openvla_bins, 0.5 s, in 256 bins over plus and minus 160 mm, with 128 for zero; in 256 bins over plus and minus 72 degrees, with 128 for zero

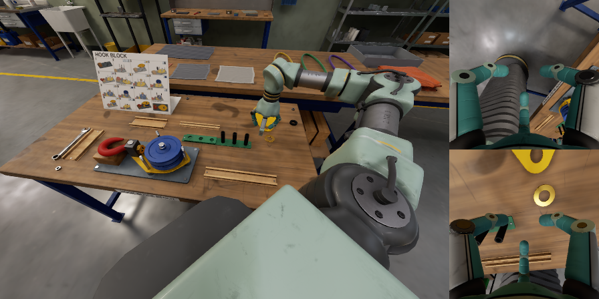R 170 -95 673, -1 64 77, 65 59 -48, 56, tips 0 -37 140, 31 18 139, -31 18 139. L -562 205 226, 0 64 77, -67 -57 47, 57, tips 0 36 138, 32 -18 138, -32 -18 138. Base. Head -37 50. Camera 1361, 0 -64 -77

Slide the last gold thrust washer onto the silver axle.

155 137 152 128 131 131 108 128 128 128 128 128 128 128 128 128 128 128 128 128 128 128 102 128 128 128 128 128 128 128 128 128 128 128 128 128 128
